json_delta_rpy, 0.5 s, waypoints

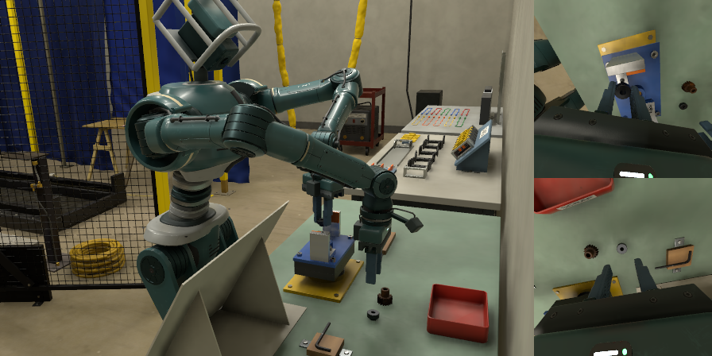R 542 -154 935, -1 0 -100, 1 -100 0, 40. L 358 40 967, 0 0 -100, 90 -44 0, 25. Base. Camera 755 -1128 1434, -41 87 -27, 91 42 -3

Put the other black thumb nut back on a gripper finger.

{"right": {"position": {"x": 0.2, "y": 1.7, "z": -67.1}, "rotation": {"roll": -0.1, "pitch": -0.4, "yaw": 0.0}}, "left": {"position": {"x": -0.1, "y": 0.2, "z": 0.2}, "grip": 0.00}}
